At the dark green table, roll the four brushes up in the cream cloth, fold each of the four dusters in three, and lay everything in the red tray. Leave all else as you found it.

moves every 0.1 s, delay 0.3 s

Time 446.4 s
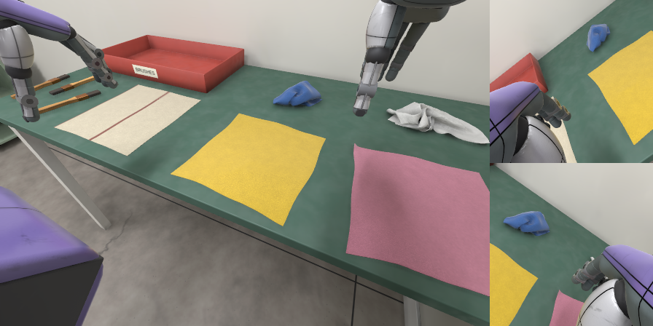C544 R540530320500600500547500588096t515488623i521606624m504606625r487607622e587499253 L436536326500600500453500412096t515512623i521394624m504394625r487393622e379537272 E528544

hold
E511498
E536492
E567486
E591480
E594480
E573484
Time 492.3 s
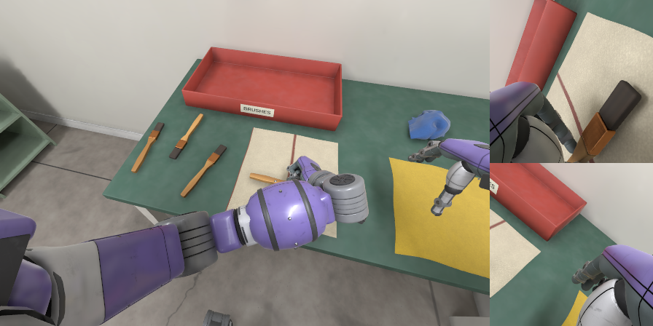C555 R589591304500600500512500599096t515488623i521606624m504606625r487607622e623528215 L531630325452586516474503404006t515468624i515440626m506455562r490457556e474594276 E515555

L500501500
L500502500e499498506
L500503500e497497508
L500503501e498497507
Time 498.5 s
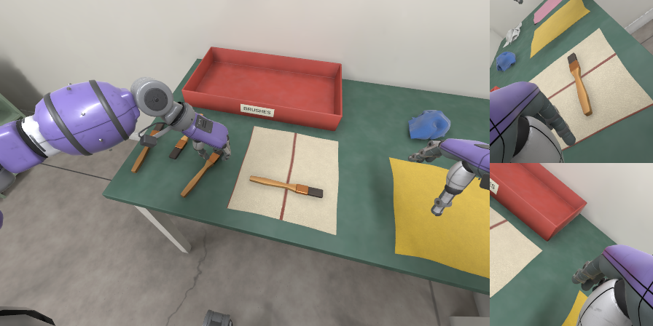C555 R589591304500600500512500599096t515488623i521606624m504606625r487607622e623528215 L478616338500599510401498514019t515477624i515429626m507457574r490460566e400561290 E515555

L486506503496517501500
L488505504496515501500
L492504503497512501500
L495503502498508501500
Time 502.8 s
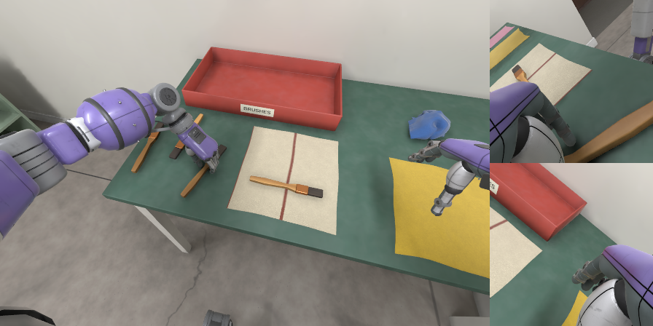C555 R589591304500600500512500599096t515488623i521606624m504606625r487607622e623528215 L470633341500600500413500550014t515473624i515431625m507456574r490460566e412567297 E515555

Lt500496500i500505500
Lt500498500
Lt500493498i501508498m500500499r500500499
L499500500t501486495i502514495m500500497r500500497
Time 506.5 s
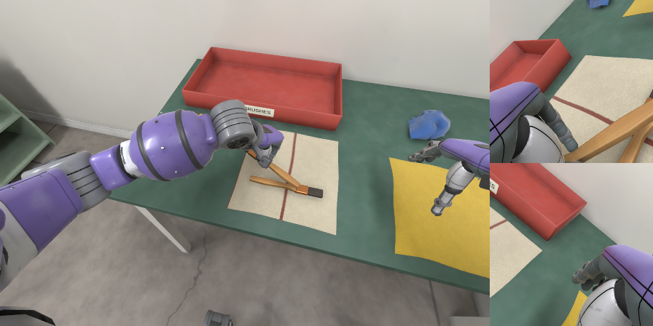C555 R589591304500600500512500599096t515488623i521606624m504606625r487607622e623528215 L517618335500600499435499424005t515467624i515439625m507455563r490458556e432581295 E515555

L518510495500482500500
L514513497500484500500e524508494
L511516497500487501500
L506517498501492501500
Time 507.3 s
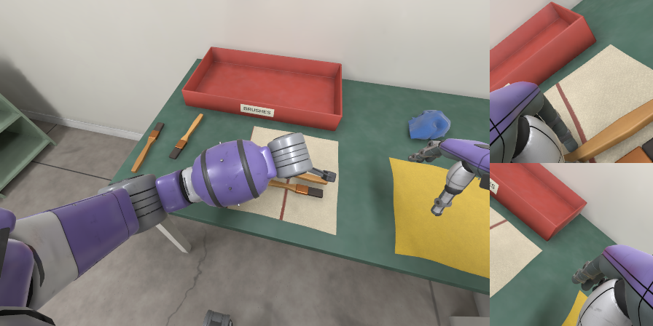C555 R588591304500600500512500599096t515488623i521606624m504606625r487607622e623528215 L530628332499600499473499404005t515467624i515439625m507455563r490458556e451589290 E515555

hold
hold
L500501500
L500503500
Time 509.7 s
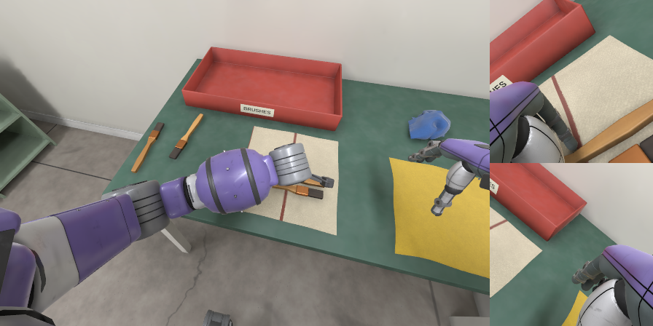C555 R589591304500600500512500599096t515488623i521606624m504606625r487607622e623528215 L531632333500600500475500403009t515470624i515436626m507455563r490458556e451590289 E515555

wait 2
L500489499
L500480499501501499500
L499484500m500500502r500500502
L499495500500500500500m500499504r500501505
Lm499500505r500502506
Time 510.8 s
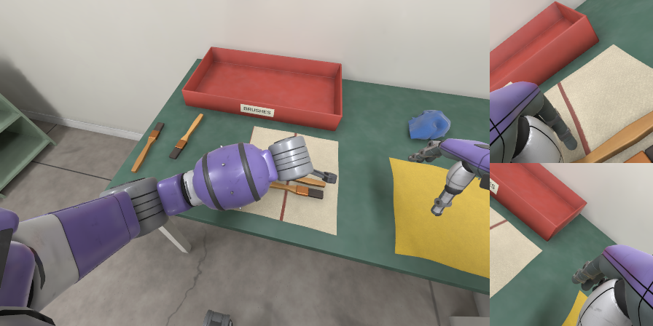C555 R589591304500600500512500599096t515488623i521606624m504606625r487607622e623528215 L530626333500600500474500403010t515471624i515436626m506455568r490460561e451589290 E515555

L484483510501513502500m500500502e478487514
L479481512501516502500r500500501e471483515
L475483514501517503500m500500501
L474487515501518503500
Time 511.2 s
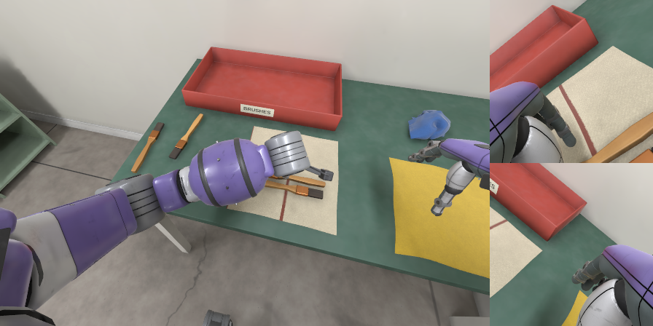C555 R589591304500600500512500599096t515488623i521606624m504606625r487607622e623528215 L528624334499600500469500405017t515475624i516431625m506456572r490460565e448588291 E515555

L472492515502518502500
L471494515502518501500
L468495515502518502500
L467496516502518502500
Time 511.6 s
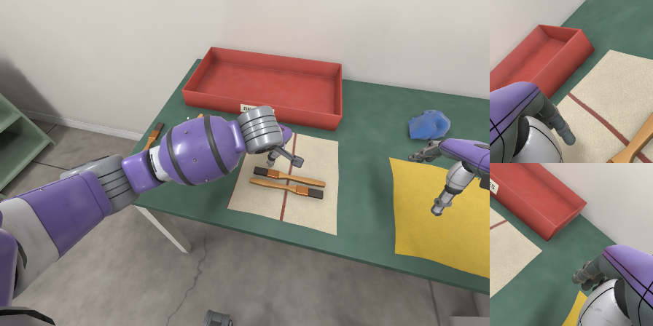C555 R589591304500600500512500599096t515488623i521606624m504606625r487607622e623528215 L519617340495600503447500415019t515476624i515430625m506456574r490460566e436581297 E515555

L467496517502518502500
L466497517502517501500
L466497516502518501500
L465499516502518502500
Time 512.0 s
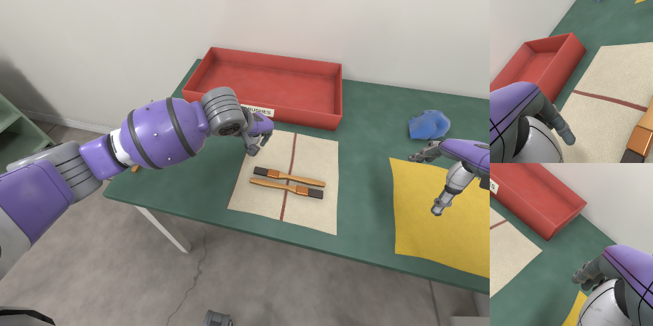C555 R589591304500600500512500599096t515488623i521606624m504606625r487607622e623528215 L504615347494599508424501435019t515476624i515430625m506456574r490460566e418571297 E515555

L467498515502518502500
L467499515502518502500
L467499515502518501500
L469500514503518501500
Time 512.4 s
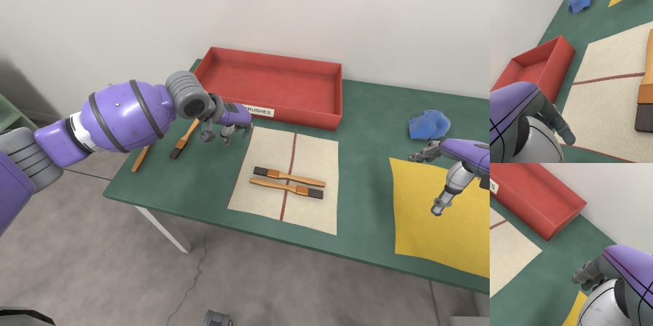C555 R589591304500600500512500599096t515488623i521606624m504606625r487607622e623528215 L492614353495599512412501453019t515476624i515430625m506456574r490460566e411565296 E515555

L468502513503518501500
L469504513503518500500
L469505513503518500500
L470507512503518500500
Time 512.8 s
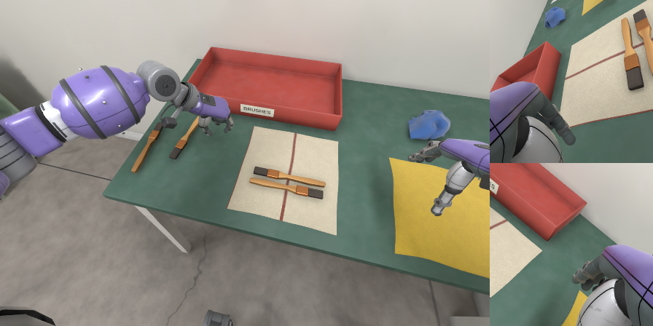C555 R589591304500600500512500599096t515488623i521606624m504606625r487607622e623528215 L477613360497598518402500480019t515476624i515430625m506456574r490460566e404559295 E515555

L470509513504518500500
L470510513504518500500
L472511512503517501500
L475510510503515501500
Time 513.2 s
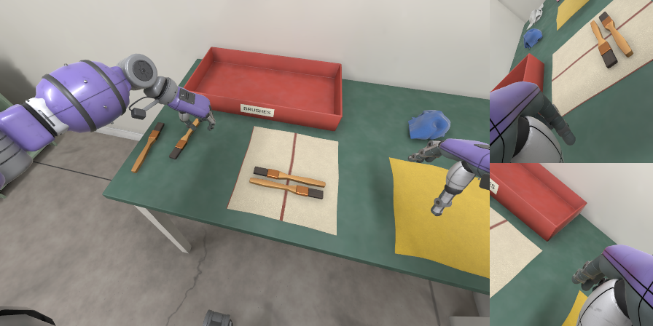C555 R589591304500600500512500599096t515488623i521606624m504606625r487607622e623528215 L464616366502598522400501506019t515476624i515430625m506456574r490460566e405560296 E515555

L481508508503512500500
L487505505502508500500
hold
L498501501500501501500
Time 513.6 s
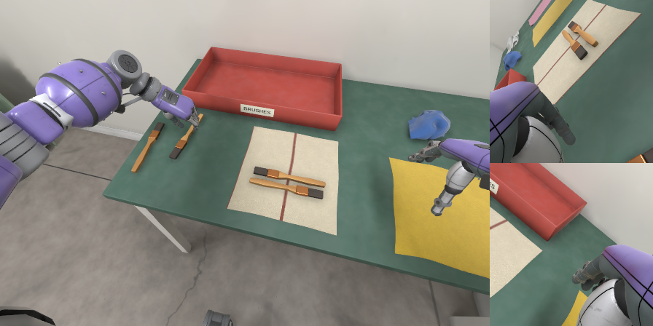C555 R589591304500600500513500599096t515488623i521606624m504606625r487607622e623528215 L454619370507597525404501526019t515476624i515430625m506456574r490460566e409560299 E515555

hold
hold
L500506501
L500513502
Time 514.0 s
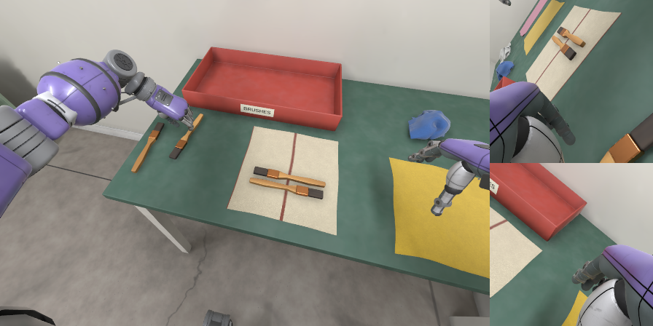C555 R589591304500600500512500599096t515488623i521606624m504606625r487607622e623528215 L451621371509596526406500533019t515476624i515430625m506456574r490460566e412560301 E515555

L500519503500501500500
L500520503
L501517503
L501512502
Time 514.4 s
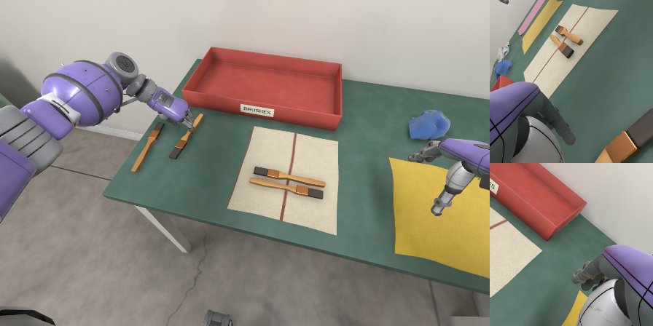C555 R589591304500600500512500599096t515488623i521606624m504606625r487607622e623528215 L451623372509596526406500533019t515476624i515430625m506456574r490460566e413561301 E515555

L500505501
hold
hold
hold
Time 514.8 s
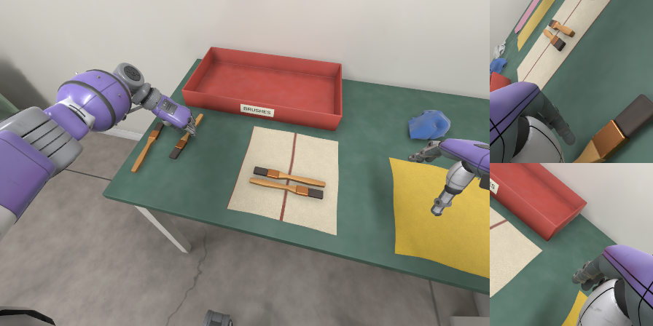C555 R589591304500600500512500599096t515488623i521606624m504606625r487607622e623528215 L451631373510596526406500534019t515476624i515430625m506456574r490460566e419563303 E515555

L500501500
L500503501
L500503501
L500502500
L500502500
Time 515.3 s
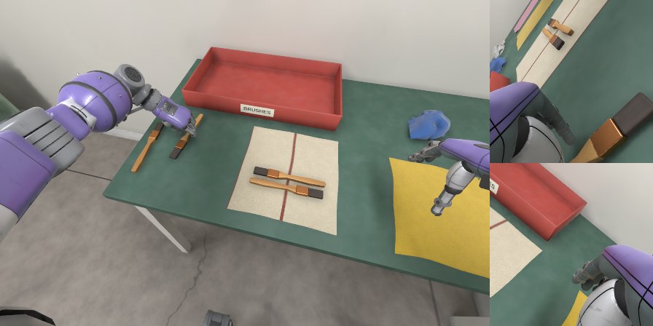C555 R589591304500600500512500599096t515488623i521606624m504606625r487607622e623528215 L451631373509596526406500534019t515476624i515430625m506456574r490460566e420563303 E515555

L500503500
L500503500
L500503500
L500503500
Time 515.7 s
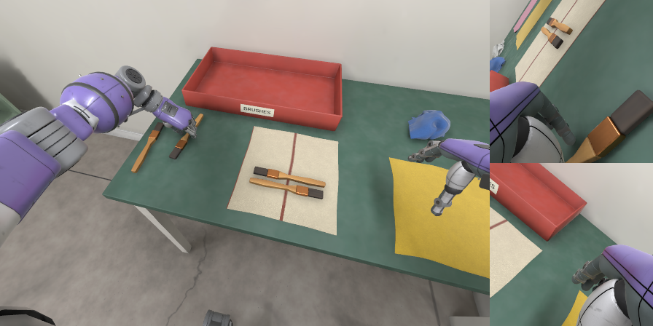C555 R589591304500600500512500599096t515488623i521606624m504606625r487607622e623528215 L451632373509596526406500534019t515476624i515430625m506456574r490460566e420563304 E515555

L500500500
Lt501496500i500502500
Lt501492499i501506499m500500498r500499498
Lt501489497i501510498m500500497r500500497
Lt501491498i501509498m500500497r500500497
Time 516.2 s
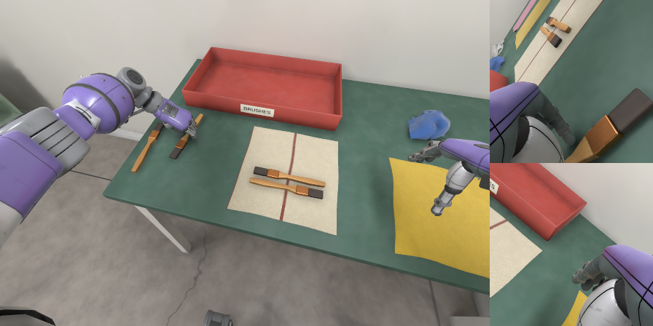C555 R589591304500600500512500599096t515488623i521606624m504606625r487607622e623528215 L451633373509596526406500534018t515476624i515430625m506456574r490460566e421564304 E515555

Li500506499m500500497r500500497
Lt500496499m500500497r500500497
Lt500497500i500502500m500500497r500500497
Lm500500497r500500497
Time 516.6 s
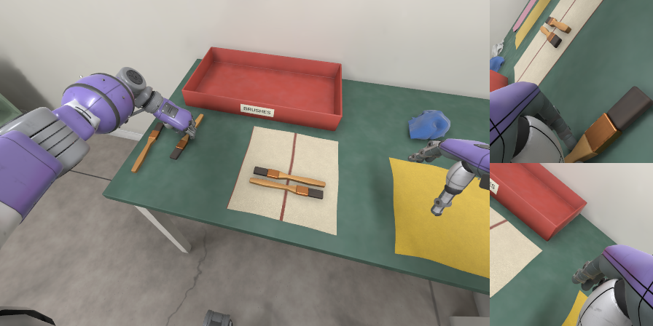C555 R589591304500600500512500599096t515488623i521606624m504606625r487607622e623528215 L451633373509596526406500534006t516468623i516437624m506456571r490460563e421564304 E515555

L500499500501500500500m500500497r500499497
Lt500494499i500505499m500500497
Li500506499m500500497r500499498
Lm500499498r500499498
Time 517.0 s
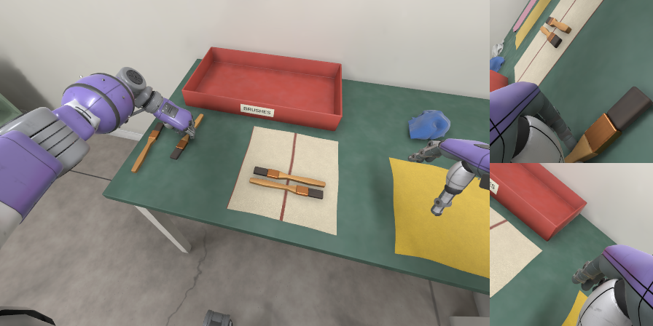C555 R589591304500600500512500599096t515488623i521606624m504606625r487607622e623528215 L451633373509596526406500534006t516468623i516437624m506456567r490460560e421564304 E515555

Lt500494499i501507499
Li501507498r500499499
Lt500493498r500499500
Lt500492498i501508498
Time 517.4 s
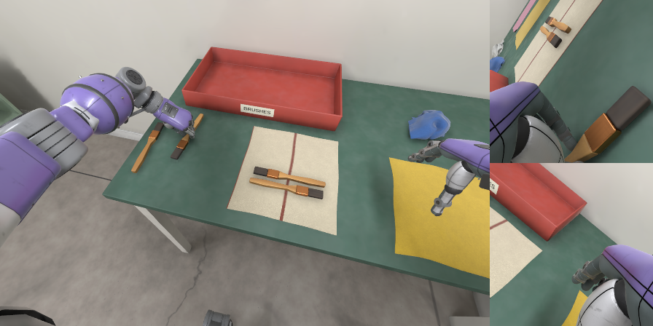C555 R589591304500600500512500599096t515488623i521606624m504606625r487607622e623528215 L451633373509596527406500534006t515467624i515437625m506455563r490458556e420564303 E515555

hold
hold
hold
L500489499499498500500
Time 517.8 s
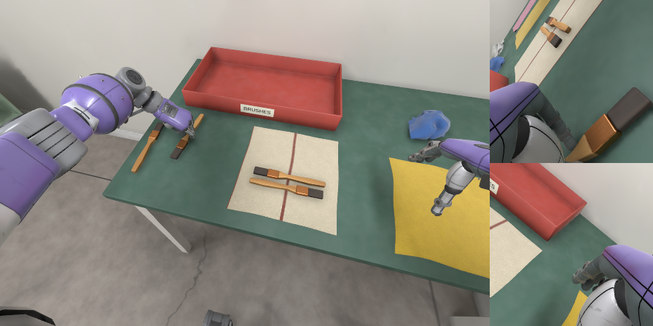C555 R589591304500600500512500599096t515488623i521606624m504606625r487607622e623528215 L451633373509596527406500534006t515467624i515437625m506455563r490457556e420564303 E515555

L501477498499496500500
L503472496500491500500
L508475492500486500500
L516480488499482500500t501491498i502509498
L524485486499481500500t501493498i501508498
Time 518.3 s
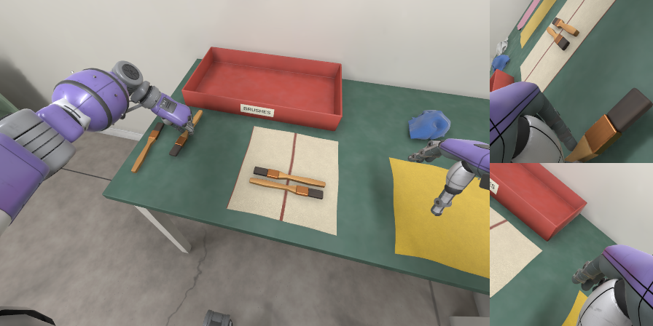C555 R589591304500600500512500599096t515488623i521606624m504606625r487607622e623528215 L451625372507596527404500528006t515467624i515437625m506455563r490457556e413562300 E515555

L531489484500481499500
L536490482500481499500t501491497i501510497
L540492479500481499500t501488496i502512496
L544493479500481499500t501487496i502514496
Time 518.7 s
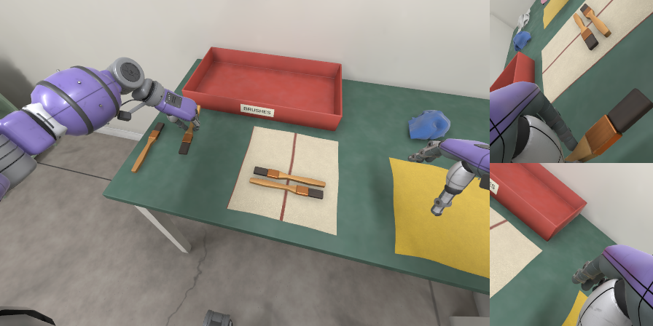C555 R589591304500600500512500599096t515488623i521606624m504606625r487607622e623528215 L460618367500596527400499502006t515467624i515437625m506455563r490457556e403561293 E515555

L544495479500481499500t502485495i503516495
L545496479499481500500t502483494i503517494
L542497481500481500500t502482493i503518493
L540498482500481500500t502482494e524519506
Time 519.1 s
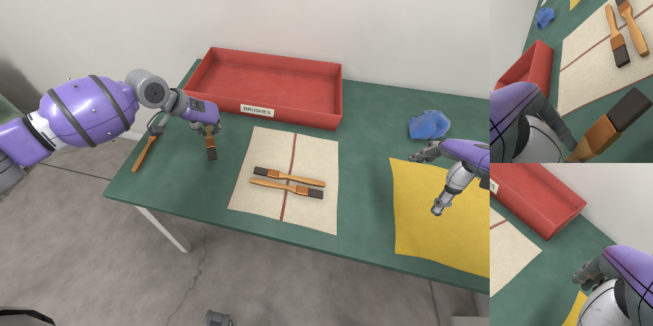C555 R589591304500600500512500599096t515488623i521606624m504606625r487607622e623528215 L475616359494596527402500478005t515466624i515438625m506455563r490457556e402562291 E515555

L538499482500481500500
L537500482500480500500
L538502482500480500500
L539503481500481500500
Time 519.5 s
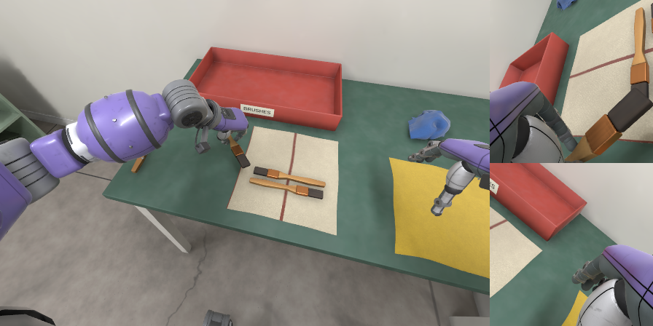C555 R589591304500600500512500599096t515488623i521606624m504606625r487607622e623528215 L494615350486596523413499450005t515466624i516438625m506455563r490457556e413571294 E515555

L539503481501481500500
L538505482501481500500
L537506482500481500500
L535507484500481500500e549511496
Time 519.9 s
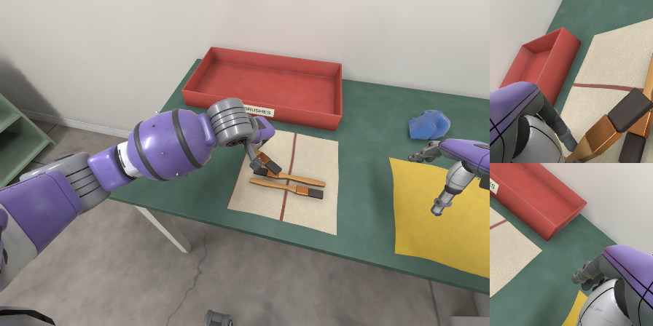C555 R589591304500600500512500599096t515488623i521606624m504606625r487607622e623528215 L507616343481596519428499431005t515467624i516438625m506455563r490457556e426579295 E515555

L532508485500481500500t501485495i502514495
L529509488501482500500t502483494i503516494
L524513490500483501500t501485495i502515495
L518514493500486501500t502483494i503517494
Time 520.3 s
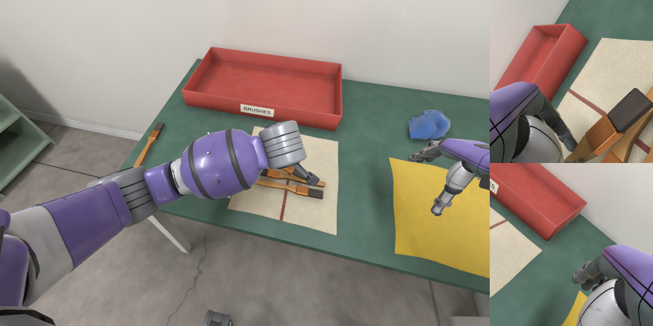C555 R589591304500600500513500599096t515488623i521606624m504606625r487607622e623528215 L524619335476596512453500412005t515467624i515438625m506455563r490457556e451587293 E515555

L512516496500490500500t501485495i502515495
L506516498500494500500t501487496i502513496
L502510500t501493498i501507498m500500499r500499499
L501504500
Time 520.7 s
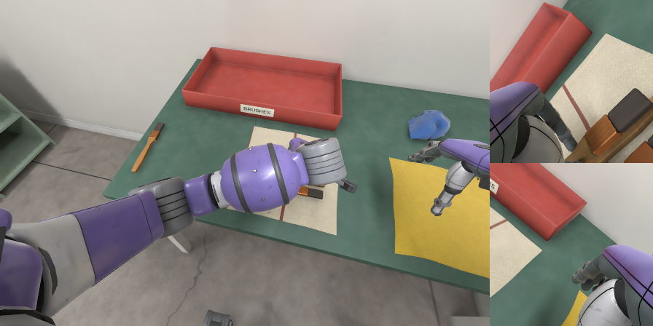C555 R589591304500600500513500599096t515488623i521606624m504606625r487607622e623528215 L532625332473596507473499404005t515467624i516438625m506455563r490457556e465589289 E515555

hold
hold
L500502500
L500505501501500500500
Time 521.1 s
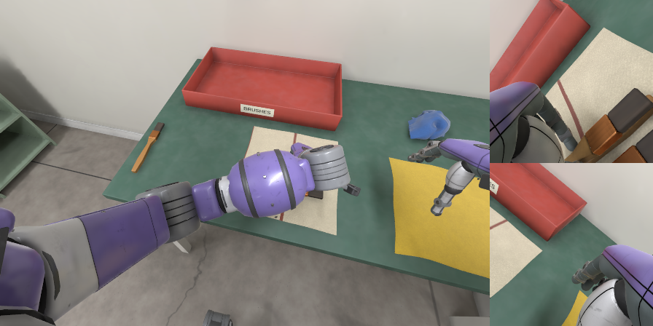C555 R589591304500600500512500599096t515488623i521606624m504606625r487607622e623528215 L533627332473596506475499403006t515467624i516438625m507455562r490456555e466589288 E515555

hold
hold
hold
L500500500
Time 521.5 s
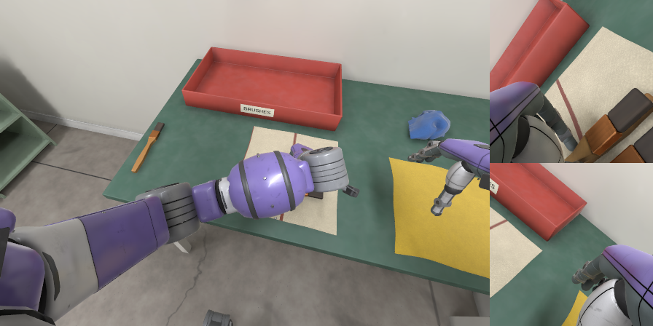C555 R589591304500600500512500599096t515488623i521606624m504606625r487607622e623528215 L533629332473596507475500403006t515467624i516437625m507455562r490456555e466589287 E515555

L500501500
L500502500
hold
L500501500
L500501500
L500502500
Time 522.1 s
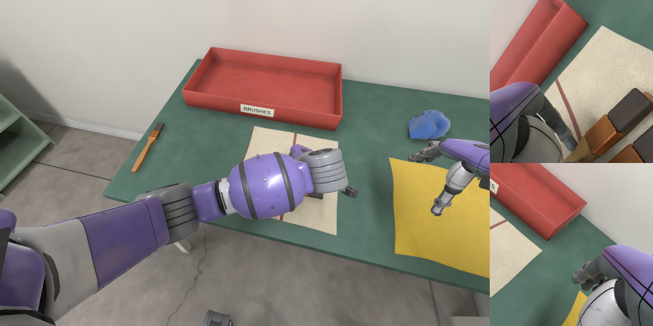C555 R589591304500600500512500599096t515488623i521606624m504606625r487607622e623528215 L533629332473596507475500403006t515467624i516437625m507455562r490456555e466589287 E515555

L500502500
L500500500
Lt501491498i501508498m500500501
hold
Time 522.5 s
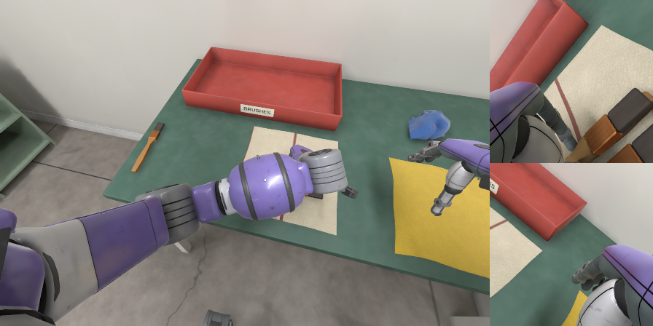C555 R589591304500600500512500599096t515488623i521606624m504606625r487607622e623528215 L533630332473596507475500403006t515467624i516438625m507455562r490456555e466589287 E515555

hold
Li501509497
hold
Lt501494498i501507498
Lt500498499i500502500
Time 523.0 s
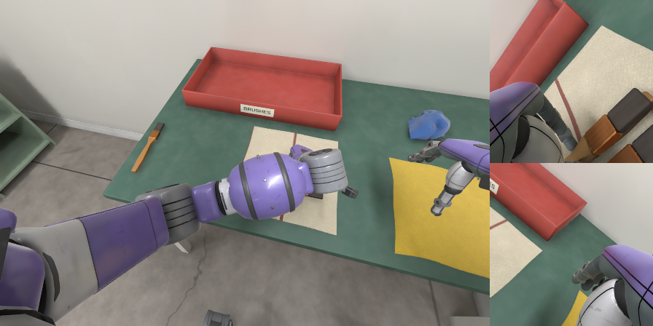C555 R589591304500600500512500599096t515488623i521606624m504606625r487607622e623528215 L533629332473596507475500403006t515467624i516437625m507455563r490456555e466589287 E515555

Lt500501500i500499500
Li500498500
Lt500501500i500498500
Lt500502500i500498500
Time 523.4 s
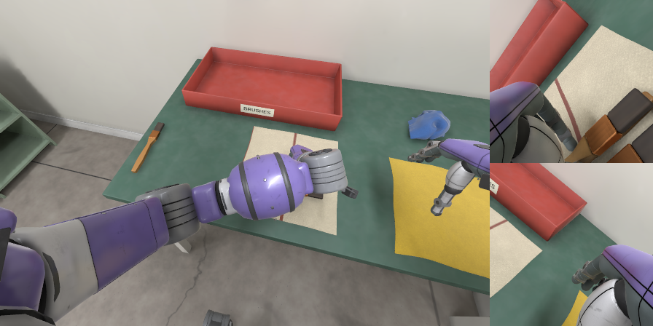C555 R589591304500600500512500599096t515488623i521606624m504606625r487607622e623528215 L533629332473596507475500403008t515469624i515436625m507455563r490456555e466589287 E515555

Li500498500
L500499500t500503500i500499500m500501504r500502504
Lm500501506r500501505
Lm500501504r500501505
Lm500502504r500501505
Lm500502504r500501505
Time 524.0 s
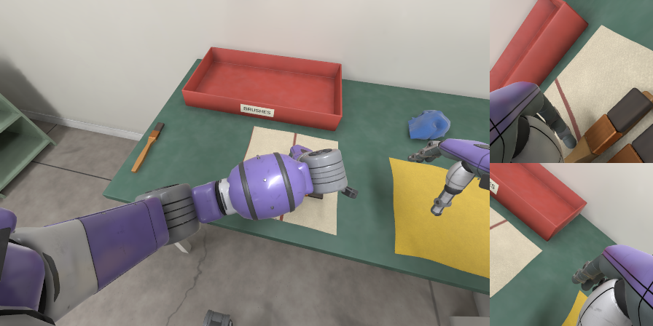C555 R589591304500600500512500599096t515488623i521606624m504606625r487607622e623528215 L533629332473596507475500403012t515471624i515434625m507456565r490458557e466589287 E515555

Lr500501504
Lm500500502r500501503
Lm500499502
hold
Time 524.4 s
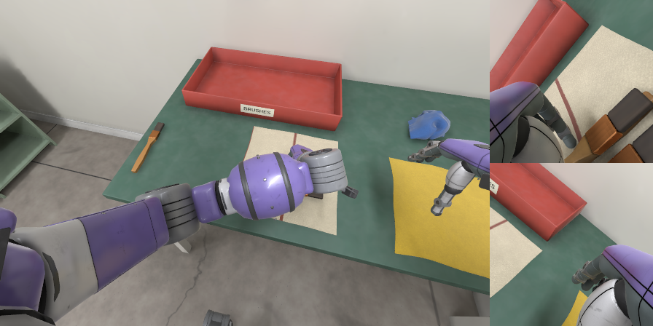C555 R589591304500600500512500599096t515488623i521606624m504606625r487607622e623528215 L533629332473596507475500403011t515472624i515434625m507458570r490459563e466589287 E515555

hold
L500489500m500499501
L500479500
L500482500m499499501
hold
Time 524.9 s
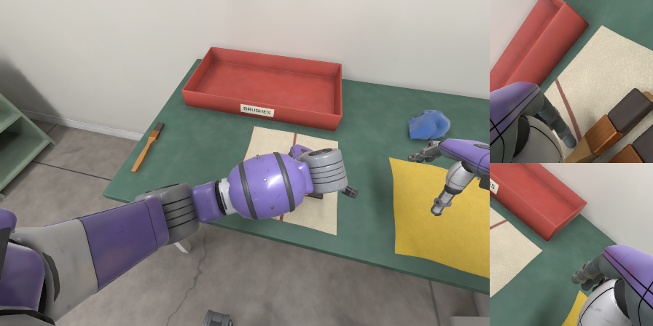C555 R589591304500600500512500599096t515488623i521606624m504606625r487607622e623528215 L533629332473596507475500403012t515472624i515434625m507458573r490460566e466589287 E515555

hold
hold
L493495502500504500500t500505500i499496500
L483489505500509500500
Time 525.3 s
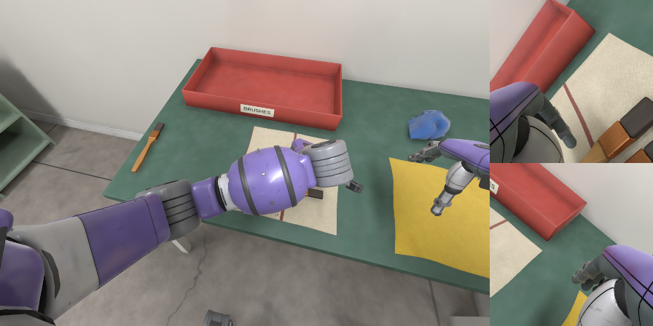C555 R589591304500600500512500599096t515488623i521606624m504606625r487607622e623528215 L533623332473596507475500403012t515472624i515434625m506457574r490460566e466588288 E515555

L472484509500514500500i500497500
L465483510499517500500
L461486511499518500500e446491509
L459491512500518500500e443488506
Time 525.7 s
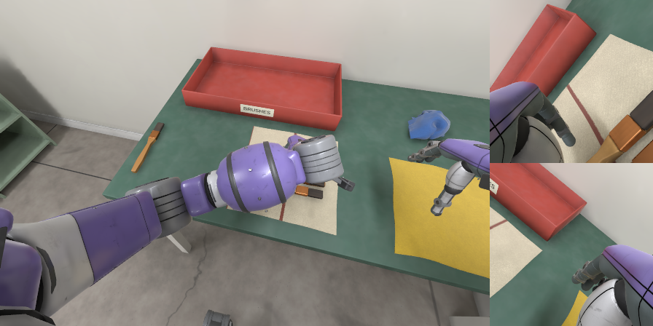C555 R589591304500600500512500599096t515488623i521606624m504606625r487607622e623528215 L528620333474596509467500406018t514476624i515430625m506457574r490460566e462588289 E515555

L458494512500518500500e442486502
L456496512500518500500e442483498
L454496512500518500500
L453496512499518500500
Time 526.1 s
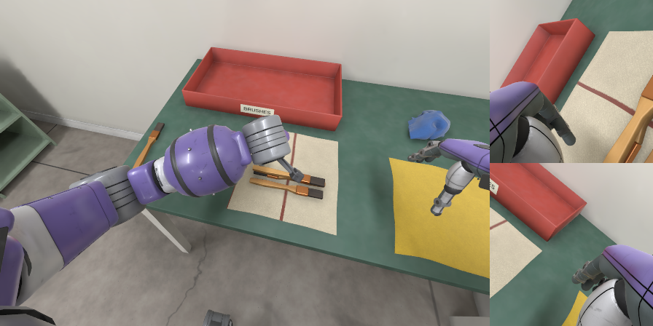C555 R589591304500600500512500599096t515488623i521606624m504606625r487607622e623528215 L510615339478596517441500420019t514477624i515430625m506456574r490460566e434584293 E515555

L451497513499519500500
L452498512499519499500
L451499513500519500500
L451499513500518500500
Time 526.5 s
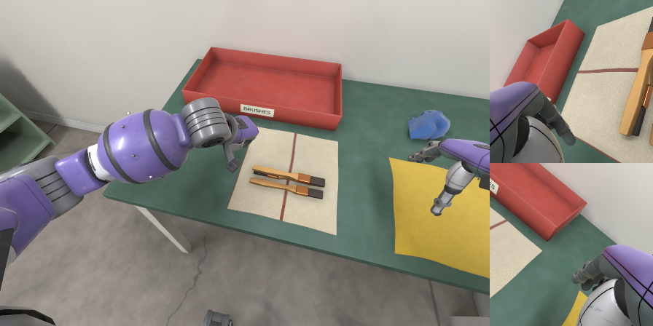C555 R589591304500600500512500599096t515488623i521606624m504606625r487607622e623528215 L493614344482596521424500435019t514477624i515430625m506456574r490460566e416576291 E515555

L451499513500518500500
L451499512499518499500
L451500512499518500500
L452501513500518500500
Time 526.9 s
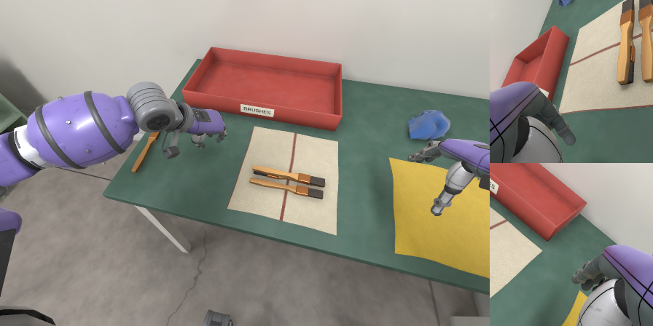C555 R589591304500600500512500599096t515488623i521606624m504606625r487607622e623528215 L473613349488596525409500458019t514477624i515430625m506456574r490460566e398562286 E515555

L451504514500518500500
L452507513500517500500
L451510513500517500500
L452513513500517500500
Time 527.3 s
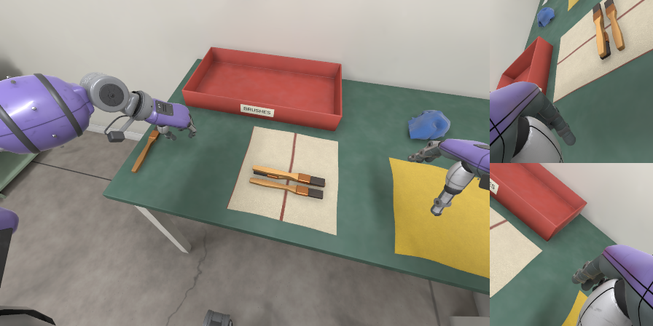C555 R589591304500600500512500599096t515488623i521606624m504606625r487607622e623528215 L452613355495596527402500483019t514477624i515430625m506456574r490460566e389552282 E515555

L457514512500516500500
L460513511500514500500
L471511507500511501500
L480508505500507501500
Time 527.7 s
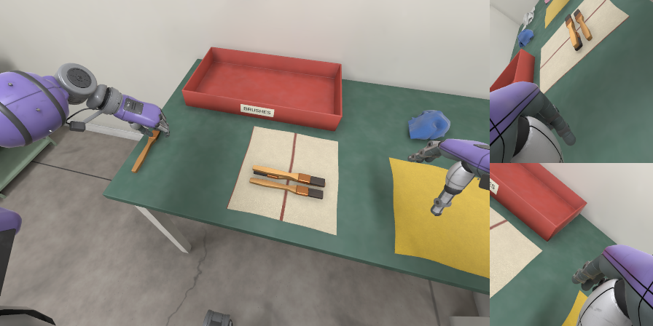C555 R589591304500600500512500599096t515488623i521606624m504606625r487607622e623528215 L430618361503596527400501509019t514477624i515430625m506456574r490460566e392554284 E515555

L489504503500504501500
hold
hold
hold
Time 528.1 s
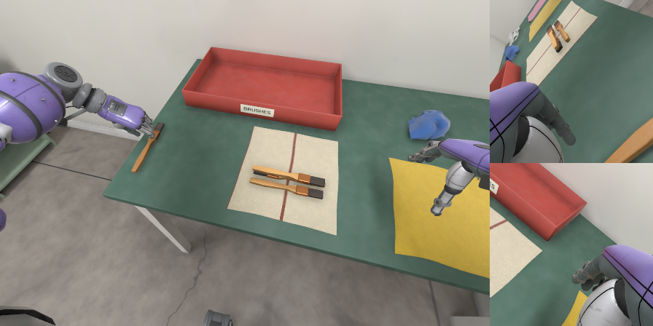C555 R589591304500600500512500599096t515488623i521606624m504606625r487607622e623528215 L421621363507596527402501521019t514477624i515430625m506456574r490460566e396557289 E515555

L500506500
L499513500
L499518501501499501500
L499520501
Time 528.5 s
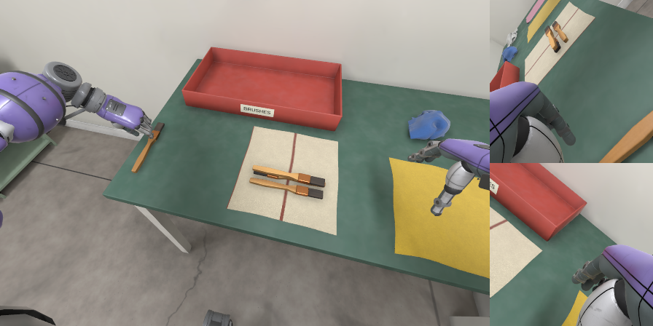C555 R589591304500600500512500599096t515488623i521606624m504606625r487607622e623528215 L421622363506596527402500521019t514477624i515430625m506456574r490460566e397557289 E515555

L499516501
L500511500
L500505500
L500502500
